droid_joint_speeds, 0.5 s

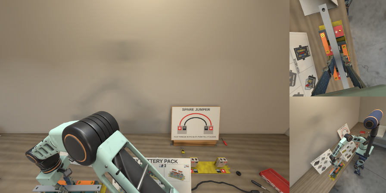R joints -59 49 13 79 -11 54 -16, 256 542 152, -2 -1 -100, -100 0 2, 23. Torso joints 450. Base. Camera 12 136 797, 90 0 -44, 0 -100 0

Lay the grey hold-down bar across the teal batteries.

[-0.08, 0.09, -0.02, -0.07, -0.02, -0.03, 0.07, 0.91, 0.000, 0.000, 0.000, 0.000]
